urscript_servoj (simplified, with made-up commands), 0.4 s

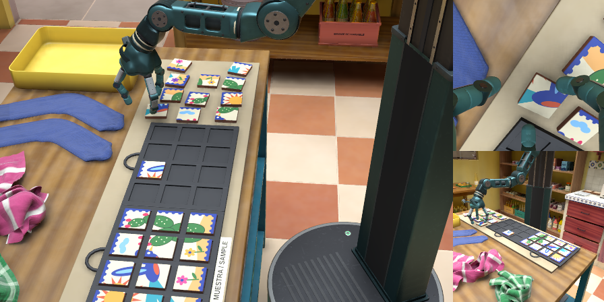R joints 33 25 66 10 -52 164, 513 -268 52, 0 0 -100, -93 36 0, 71, tips 0 -44 153, 38 22 152, -38 22 153. Torso joints 811. Base. Camera 680 946 879, -23 -74 -64, -95 32 -3
servoj([0.5845, 0.4394, 1.1565, 0.1743, -0.9151, 2.8679])
rq_move(133)
set_thumb([0.000, -0.044, 0.153])
set_index([0.038, 0.022, 0.152])
set_middle([-0.038, 0.022, 0.153])
set_torso([0.811])
set_base([0.000, 0.000, 0.0000])

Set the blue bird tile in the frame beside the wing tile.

servoj([0.5827, 0.4453, 1.1178, 0.1773, -0.8828, 2.8628])
rq_move(132)
set_base([0.000, 0.000, 0.0002])
